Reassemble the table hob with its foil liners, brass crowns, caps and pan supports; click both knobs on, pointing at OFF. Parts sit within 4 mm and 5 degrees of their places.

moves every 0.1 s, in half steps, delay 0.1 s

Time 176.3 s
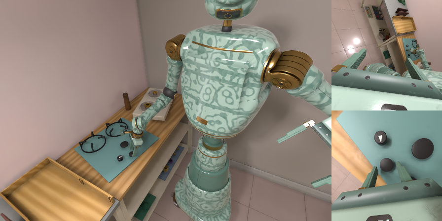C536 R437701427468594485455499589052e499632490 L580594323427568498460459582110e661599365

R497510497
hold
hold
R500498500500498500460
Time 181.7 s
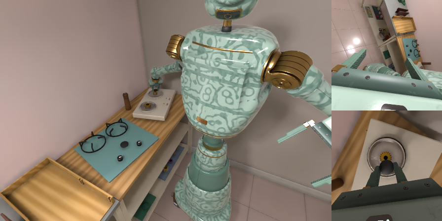C536 R465681589489594534594499534037e527601533 L580594323427568498460459582110e661599365

R498502510
R494506521
R489514527
R489520527
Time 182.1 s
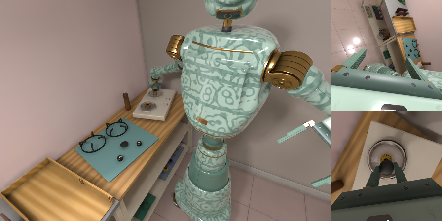C536 R464682592489594533594499534037e524601534 L580594323427568498460459582110e661599365

R493522516
R498520507
R500516500
R500512500
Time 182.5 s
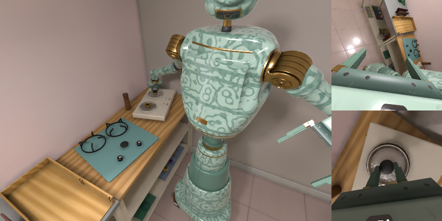C536 R463687595489594534594499534037e517603534 L580594323427568498460459582110e661599365

R500506500
hold
hold
R500504500500500500514
hold
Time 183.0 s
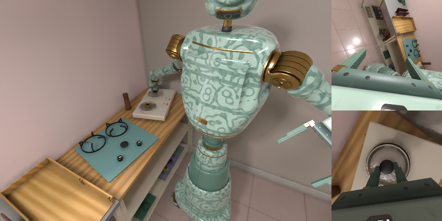C536 R463688595489593534594499534037e517603533 L580594323427568498460459582110e661599365

hold
hold
hold
hold
R502488496
